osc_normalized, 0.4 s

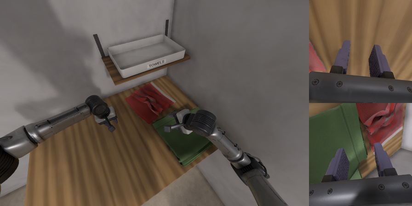R 477 -161 172, 55 32 -77, 74 23 63, 48. L 578 173 84, 2 -9 -100, -23 97 -10, 37. Base. Camera 233 -14 664, 59 -11 -80, -19 -98 0

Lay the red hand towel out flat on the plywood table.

[0.000, 0.000, 0.000, 0.000, 0.000, 0.000, -0.03, 0.033, 0.039, -0.020, -0.012, 0.002, 0.106, 0.21, 0.000, 0.000, 0.000]
